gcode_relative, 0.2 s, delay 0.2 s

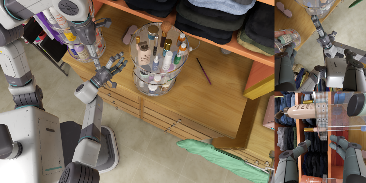R 508 296 355, 86 50 10, 9 5 -99, 50, tips 0 -34 145, 12 33 146, -12 33 146. L 415 263 523, 0 0 -100, 0 -100 0, 126, tips 0 75 145, 12 -74 147, -12 -74 147. Camera 490 -123 1086, 6 31 -95, 97 -25 -2

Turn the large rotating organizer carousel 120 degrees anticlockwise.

T1 G91 G1 X11.5 Y10.7 Z-1.7 A-0.1 B0.3 C-1.3 S38.3
T1 M100 (thumb) 0.0 5.5 -2.0
T1 M100 (index) 0.0 -3.4 -1.0
T1 M100 (middle) 0.0 -3.4 -1.0
